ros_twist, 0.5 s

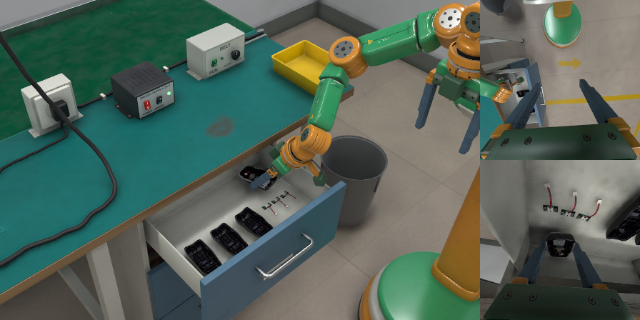R 372 -401 40, 12 -54 -83, 98 20 1, 52. L 274 -53 353, 0 0 -100, 0 100 0, 80. Camera 1041 244 961, -50 -54 -68, -75 66 2

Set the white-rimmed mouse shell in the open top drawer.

right_twist: {linear: {x: 0.001, y: -0.027, z: -0.049}, angular: {x: -0.06, y: -0.01, z: -0.01}}
right_gripper: {position: 0.048}
left_twist: {linear: {x: -0.001, y: 0.002, z: 0.000}, angular: {x: 0.00, y: 0.00, z: 0.00}}
left_gripper: {position: 0.080}
